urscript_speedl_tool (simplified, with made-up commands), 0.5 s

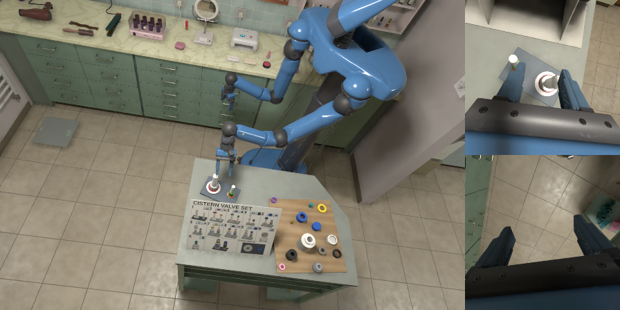R 172 1451 1373, 0 100 0, 50 0 -87, 94. L 138 1247 716, -2 79 -61, -100 0 3, 53. Base. Camera 2287, 12 83 55, 99 -15 0

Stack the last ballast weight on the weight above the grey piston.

right: speedl(in_tool([0.000, 0.000, 0.000, 0.00, 0.00, 0.00]), a=5)
right: rq_move(0)
left: speedl(in_tool([-0.011, -0.215, 0.068, 0.05, -0.01, -0.08]), a=5)
left: rq_move(110)
set_base([0.000, 0.000, 0.000])
